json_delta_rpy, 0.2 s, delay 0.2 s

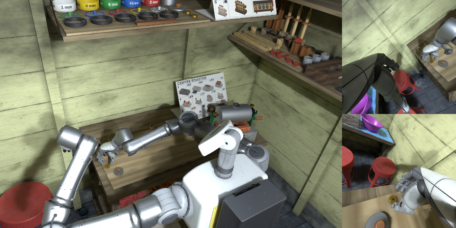R 654 284 60, 0 0 -100, 71 70 0, 36, tips 14 24 134, 26 77 135, 7 77 135, -11 43 71. L 483 470 321, 0 0 -100, -100 0 0, 104, tips 9 10 133, 25 -112 135, 7 -113 135, -11 -113 131. Base. Camera -462 582 1202, 69 -43 -58, -49 -87 7

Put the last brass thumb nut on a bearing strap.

{"right": {"position": {"x": 0.1, "y": -0.2, "z": -0.3}}}
